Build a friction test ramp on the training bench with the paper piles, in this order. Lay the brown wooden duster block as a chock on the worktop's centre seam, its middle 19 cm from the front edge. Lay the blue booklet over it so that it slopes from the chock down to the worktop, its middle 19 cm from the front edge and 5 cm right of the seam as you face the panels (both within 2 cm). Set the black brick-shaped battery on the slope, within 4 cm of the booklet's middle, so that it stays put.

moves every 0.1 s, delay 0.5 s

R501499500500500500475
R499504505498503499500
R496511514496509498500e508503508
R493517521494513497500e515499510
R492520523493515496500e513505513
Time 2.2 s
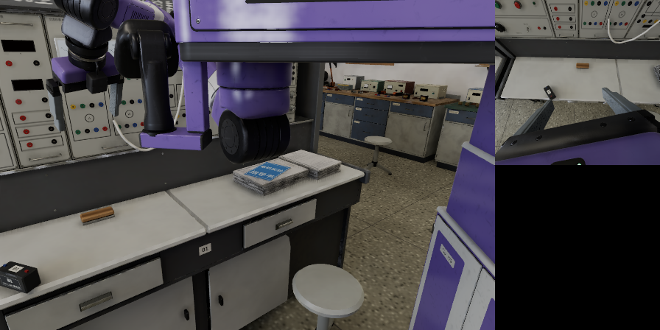C520 R412536420465583543565489575110e455490473

R491521524492516496500e507514514
R491521525492516497500e505519515
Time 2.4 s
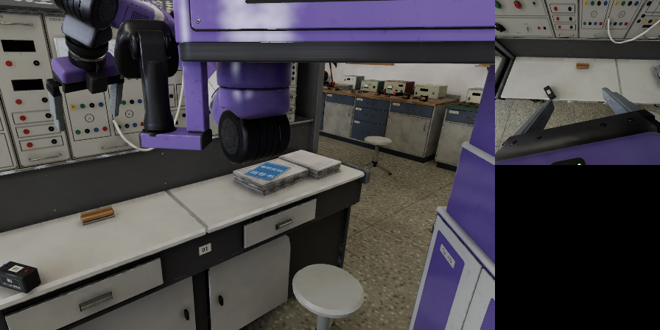C520 R412536421465583543566489574110e455490473

R491521525492516498500e505519514
R491522524492516498500
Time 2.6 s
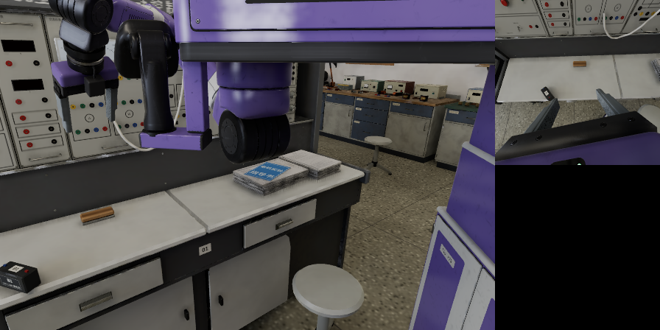C520 R411539425471586543572490569085e457491475

R491522524492516498500
R491522523492516499500
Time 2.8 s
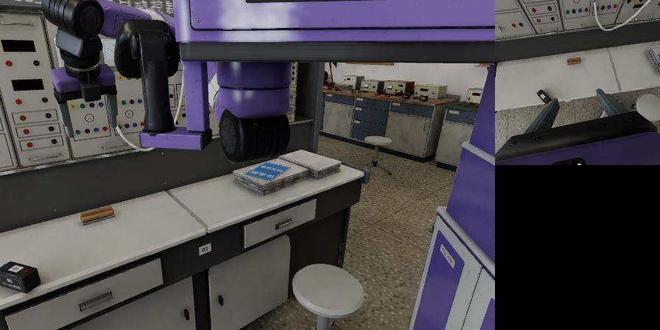C520 R409544430479589541579491560085e460492478

R490522523492516500500
R490522523492516500500
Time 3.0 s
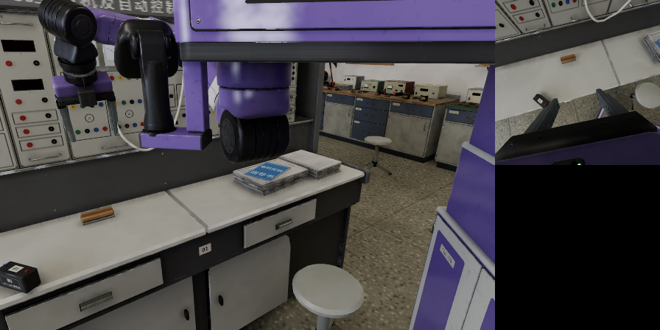C520 R407549436486592537586493550085e461496481

R490523524492516500500e509518511
R489523523492516501500e513507509
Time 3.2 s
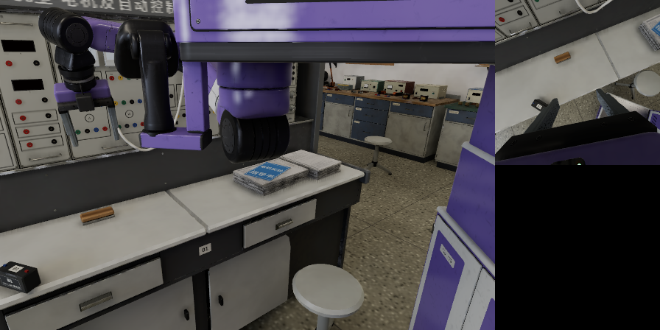C520 R405555441492594532592494539085e462500484

R489523523492516502500e514505508
R489523523492516503500e511514509
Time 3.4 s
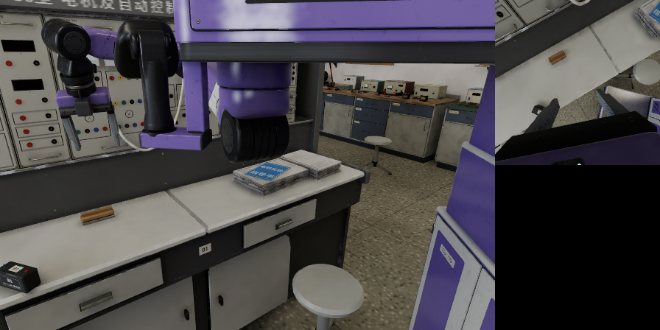C520 R402560446497596527596495528085e463505487

R488524523492516503500e509522510
R488524523492516504500e510524510
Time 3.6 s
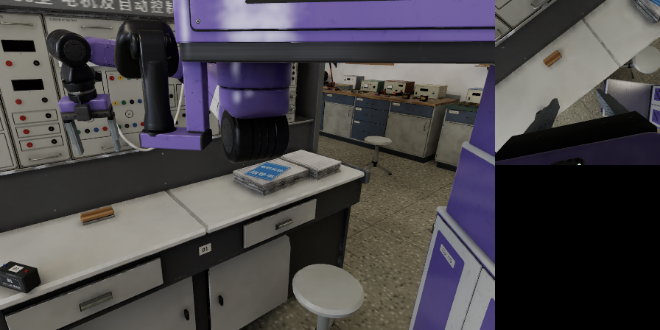C520 R400565452500598521599496516085e465511490

R488524523492516504500e510523509
R488525523492516504500
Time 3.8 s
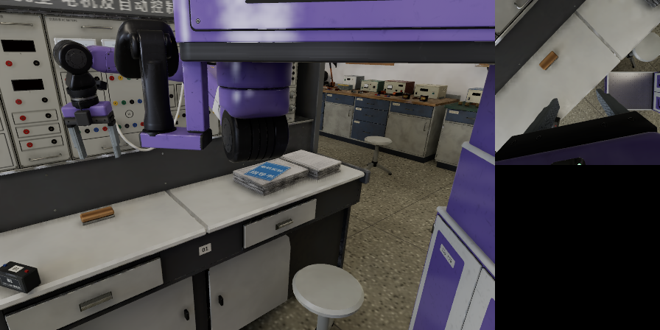C520 R397571457502599514600497503085e467513492

R487525524493516505500
R487525524494516506500e511531507
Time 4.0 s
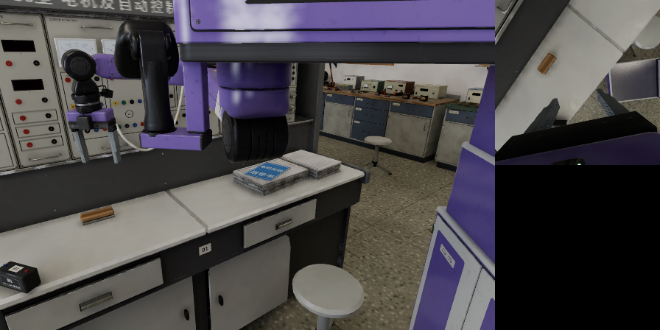C520 R395576463502600507600499491085e470516494

R487525523494516506500
R487526524494516506500
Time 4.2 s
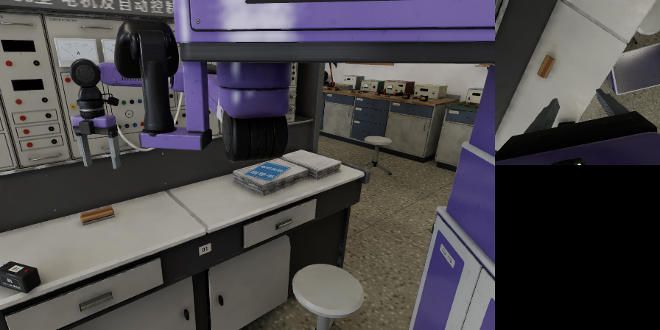C520 R392582468499600501598501478085e471521496

R486526524495516507500
R486526524495516507500
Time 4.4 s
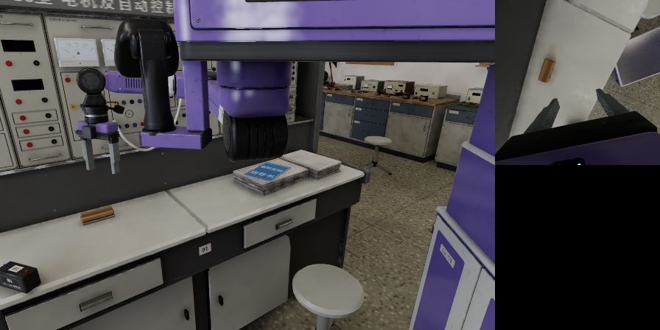C520 R389588473496600495594502466085e473526498

R486526525495516507500
R486525525496516508500e510522501
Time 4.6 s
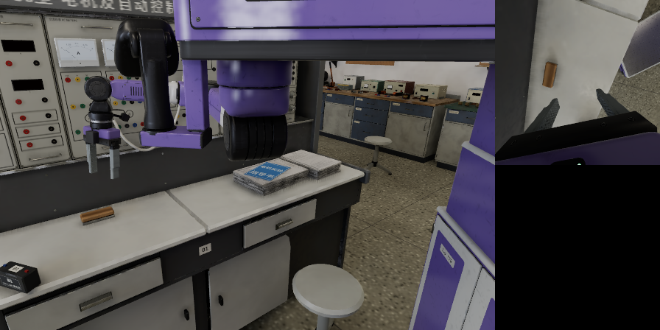C520 R386594479491599491589504454085e475533499

R488522521497514507500e509519500
R491517516497511506500e506515500
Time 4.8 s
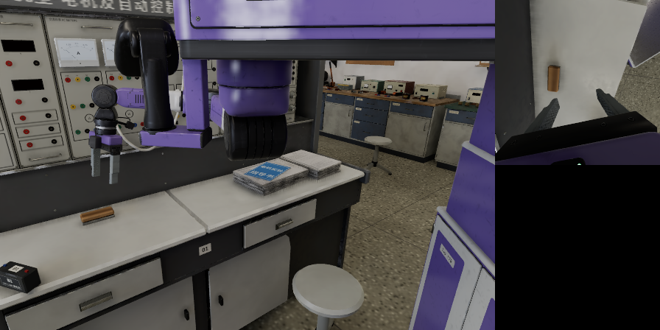C520 R383600485485598487582505443085e477539500

R494509511498507504500e504508500
R498503504e502504500
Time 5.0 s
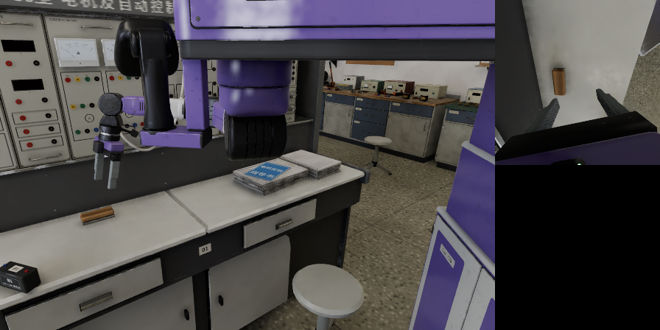C520 R380607490479597485574506433085e479545500

Re501501500
hold
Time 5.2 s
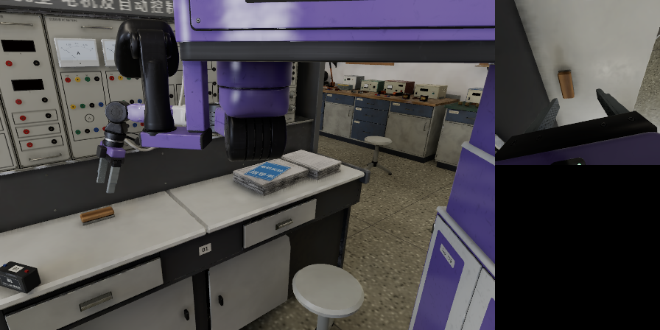C520 R377613496472595485565508424085e481550500

R501498499
hold
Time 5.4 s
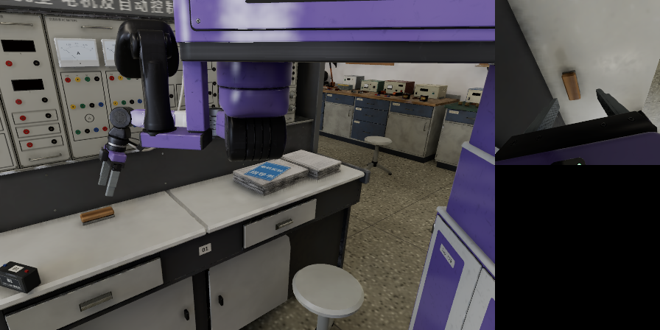C520 R375616499467593485559508420085e482554500

hold
R501497498
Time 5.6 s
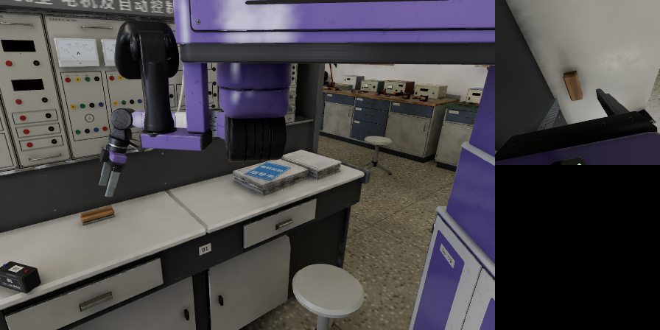C520 R374617500466593485558508419085e482555500

hold
hold
R500498499
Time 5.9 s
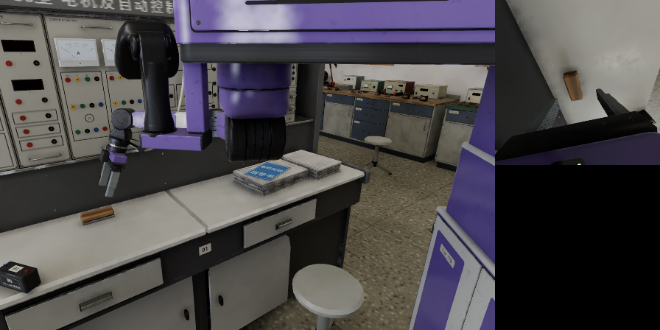C520 R375617500466593486558508419085e482555500

hold
R500500499
R495510499
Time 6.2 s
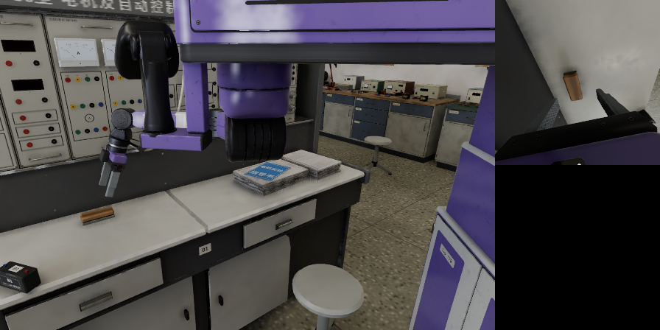C520 R375616499466593486558508419085e482555500

R490521499
R485530499
R483535500
R485535498e483515490
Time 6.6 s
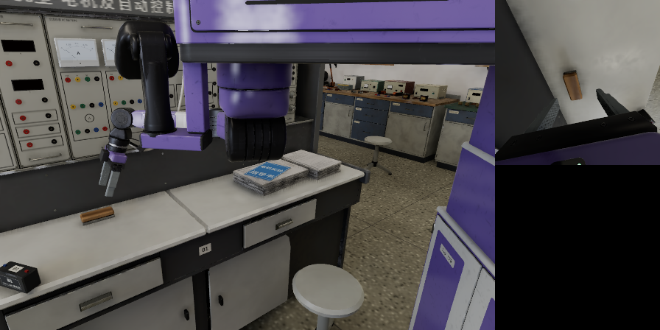C520 R375616499466593486558508419085e482555500

R488531496
R491523497
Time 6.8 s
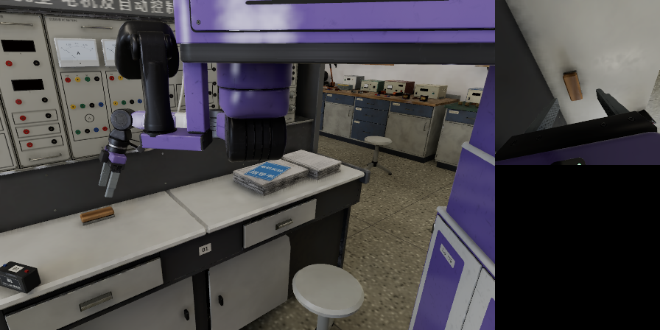C520 R374618499466593486558508419085e481556500

R494516498
R497507498
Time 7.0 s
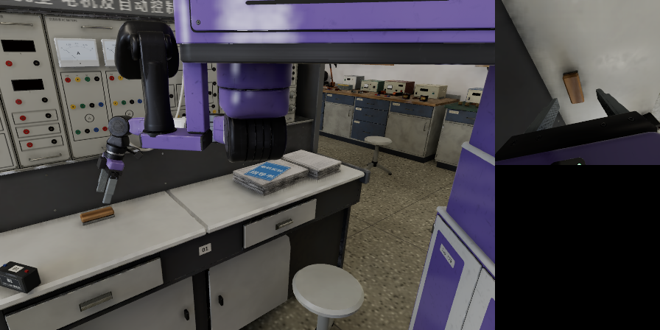C520 R370625499467593485558508419085e478560498

hold
hold
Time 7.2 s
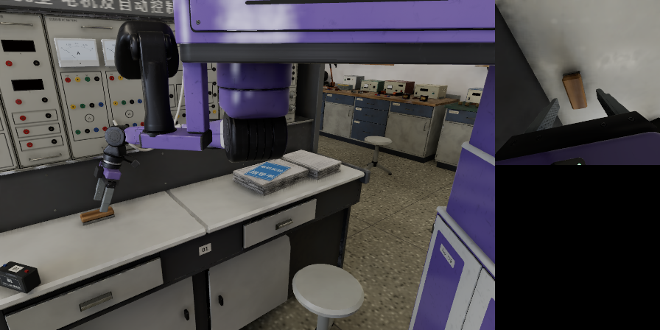C520 R367633499467593485558508419085e473563495

hold
R500498500501501500460
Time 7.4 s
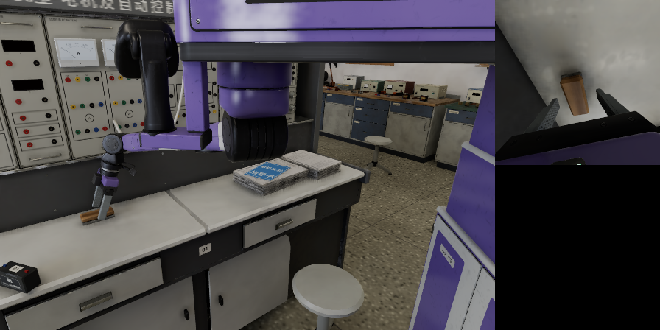C520 R365639498467593485558508419085e471566494

R500498500500501500460
R501499499500500500460
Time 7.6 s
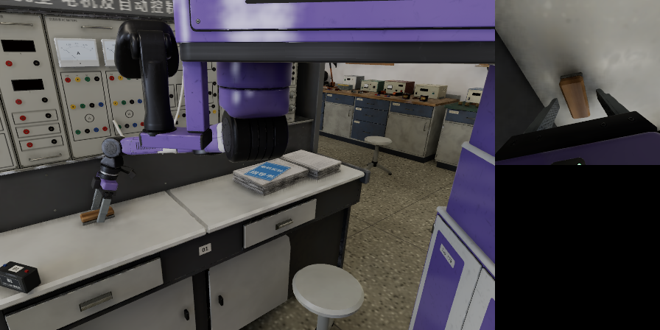C520 R364642498467593485558508419085e470568493

R501499499500500500460
R500498499500500500460
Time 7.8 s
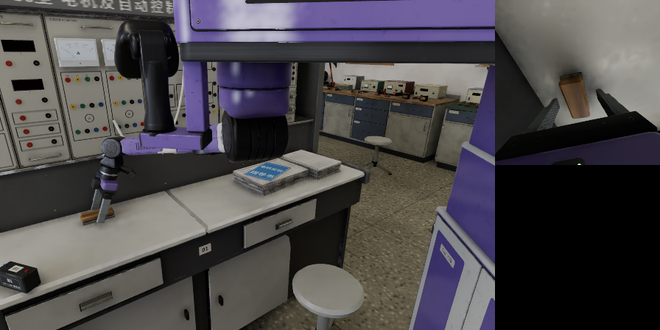C520 R364642498466593485558508419085e470568493

R500498500500500500490
R500498500500500500490
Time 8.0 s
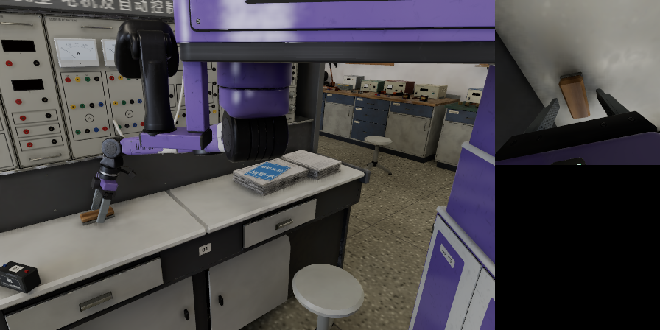C520 R364641498466593486558509419085e470567493

R501498499500500500490
R502491499
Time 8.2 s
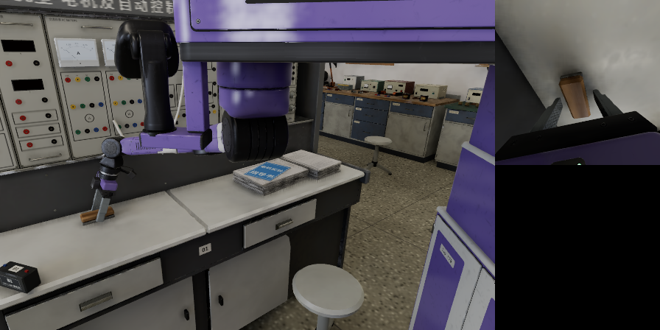C520 R364642498466593486558509419060e470567493

R503478499500502500500
R509466497500509500500e516483511
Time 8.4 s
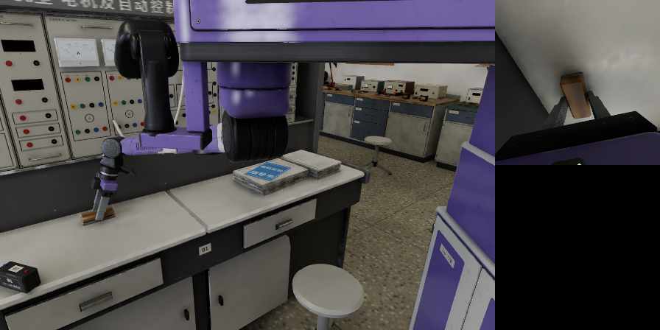C520 R364642498466593486558508419046e470568493

R520460494499518500500e529479516
R531465497498523501500
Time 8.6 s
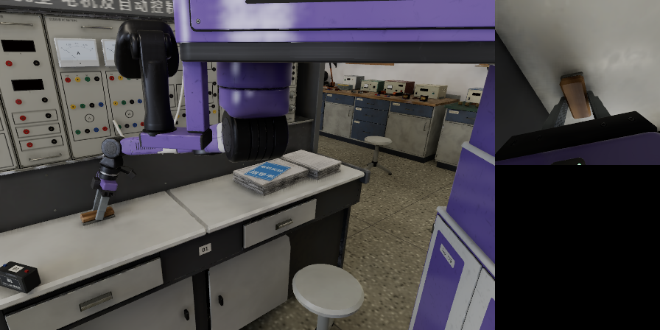C520 R364641498467593486558508419045e470567493

R539477504498525500500
R545488511497526500500
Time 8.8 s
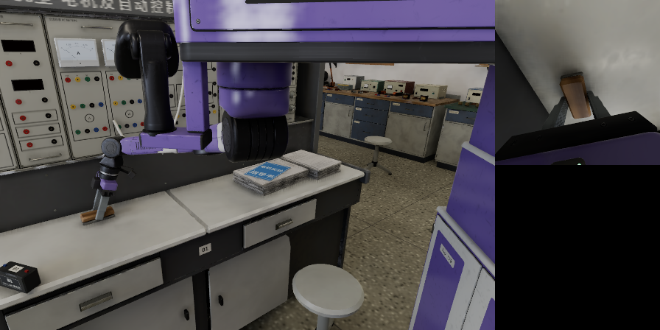C520 R364640498467593486558508419045e470567493

R549496517497527500500e549503506
R552501520498527500500e549503503
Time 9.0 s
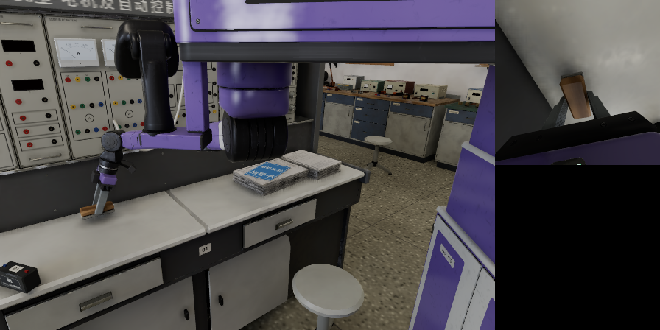C520 R365633498466593488552509415045e473563495

R553502520498526500500e548504500
R553502521498526500500e546506497
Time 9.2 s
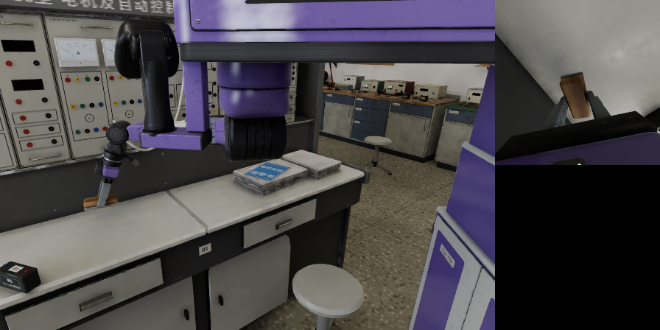C520 R372625497463593494536508407045e482560499

R553502521498527500500e544507494
R553503520498527500500e541506492
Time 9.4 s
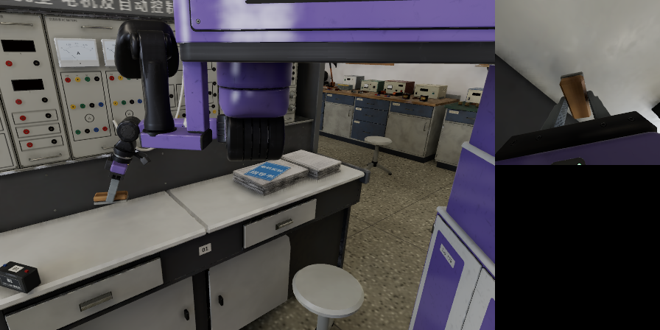C520 R382623499462593500517507402045e493560501

R552504520498526499500
R549508519498526499500
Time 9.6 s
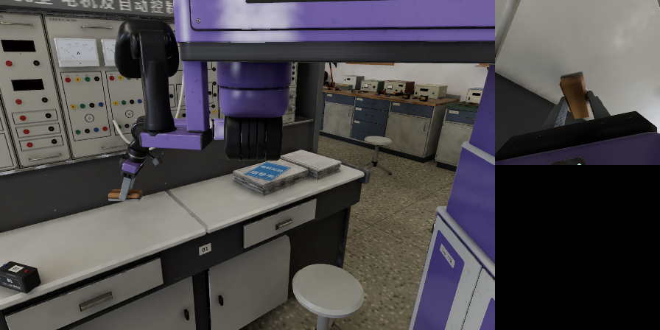C520 R393623504463593507496505400045e504560502

R544515516499526500500
R534522512499523500500
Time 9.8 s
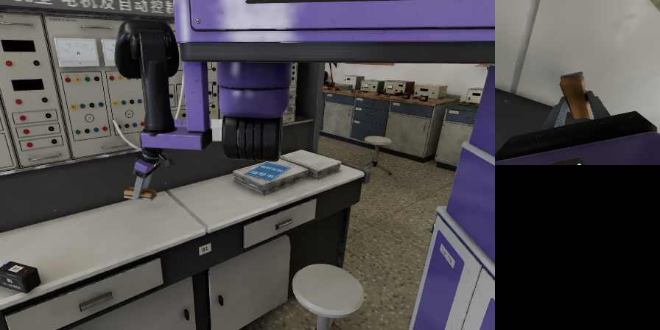C520 R405624509464593513476504403045e515562501

R522529507499518500500e510518490
R511528503500511500500
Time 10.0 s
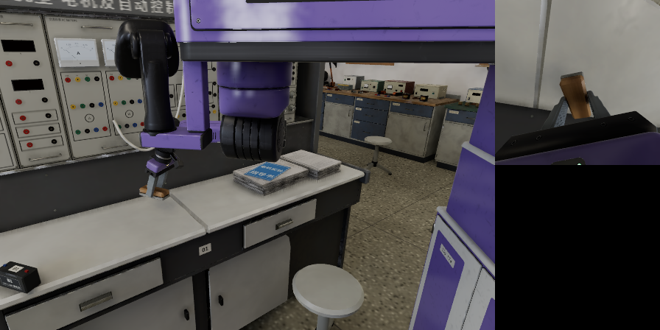C520 R417624513467593518456502410045e525563499

R504521500500505499500
R500513499
